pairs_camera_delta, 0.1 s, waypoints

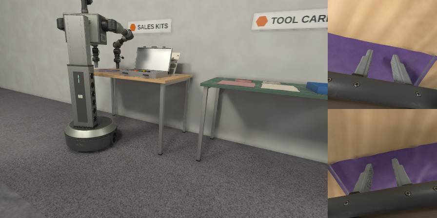R -615 -551 2345, -3 96 28, -11 28 -95, 40. L -913 -573 2376, -4 96 28, 11 -27 96, 40. Base. Camera 1007, 4 -96 -28

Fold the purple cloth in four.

R: position x=-1 y=+33 z=+10 rotation rx=+0.3 ry=+0.0 rz=+0.0 | L: position x=-1 y=+33 z=+10 rotation rx=+0.3 ry=+0.0 rz=-0.1 | base forward=+0 left=+0 turn_left=+0.0
